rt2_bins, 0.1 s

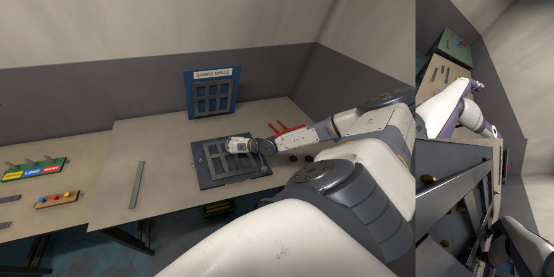R 446 -447 29, 67 -34 -66, 45 89 0, 11, tips 14 28 125, 15 64 126, 7 44 70, -10 40 63, -21 40 57. L 572 183 462, 85 -51 -10, -48 -85 20, 96, tips 15 12 123, 21 -106 124, 4 -106 125, -13 -107 122, -28 -104 102. Base. Head -37 48. Camera 113 -47 645, 54 -40 -74, -60 -80 0

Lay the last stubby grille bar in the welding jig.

0 129 129 136 128 128 128 216 128 130 128 129 126 128 128 128 128 128 128 128 128 128 128 128 128 128 128 128 128 0 128 128 128 128 128 128 128 128 128 128 128 128 128 128 128 128 128 128 128 128
